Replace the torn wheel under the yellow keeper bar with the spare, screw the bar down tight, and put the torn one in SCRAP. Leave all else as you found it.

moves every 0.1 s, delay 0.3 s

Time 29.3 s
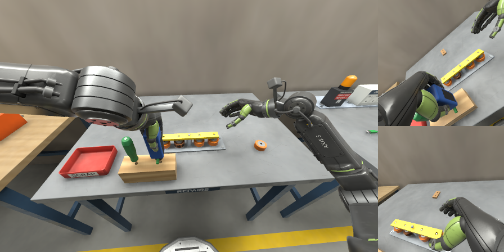C541 R538574351426567495493500600073t515503625i521591626m504591625r488592622l472593608e615585279 L477567313502600498503498400036t515479624i521428626m504428625r487428622l472432609e400513280 E496541

Lt499502500i501498500m500498500r499498500l500498500
Lt499503500i500496500m500496500r499496500l500496500
Lt499507499i500492500m500492500r500493500l500488500
Lt500515499i500485499m500485499r500486500l500483500
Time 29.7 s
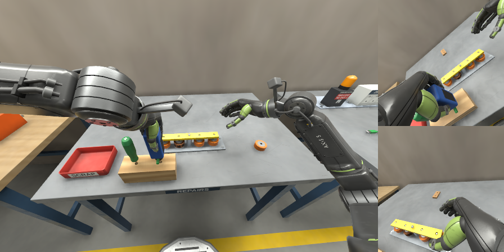C541 R538573351426567495493500600073t515503625i521591626m504591625r488592622l472593608e615585279 L477567313502600498503498400038t516480625i521427626m504427626r488428622l472432609e400513280 E496541

Lt500511500i500490500m500490500l501486500
Lt500506500l501493500
Ll501498500
Lt500499500r501500500l500498500
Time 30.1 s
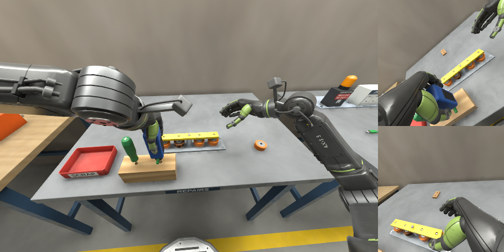C541 R538574351426567495493500600073t515503625i521591626m504591625r488592622l472593608e615585279 L477567313502600498503498400059t515490624i521416625m504416625r487418622l472417610e400513280 E496541

L500498499t500504500i500496500m500495500r501495500l499494498
L500493498
L499485498i500496500r500496500
L499474499
L499466499l500496499
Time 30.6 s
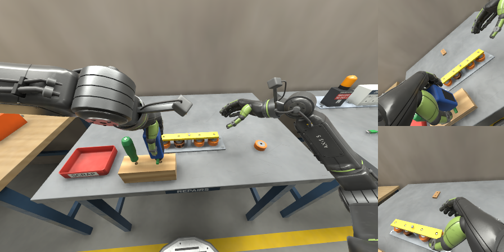C541 R538574351426567495493500600073t515503625i521591626m504591625r488592622l472593608e615585279 L477567313502600498503498400066t515494624i521413626m504413626r488412622l472410609e400513280 E496541

L499463499
L500466499
L500476499
L499486498e502493495
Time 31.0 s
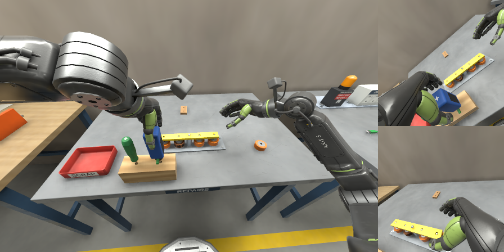C541 R538574351426567495493500600073t515503625i521591626m504591625r488592622l472593608e615585279 L477557313502600498503498400073t515497624i521409626m504409626r488408622l473410609e400509277 E496541

L499493498
L499497499
hold
hold
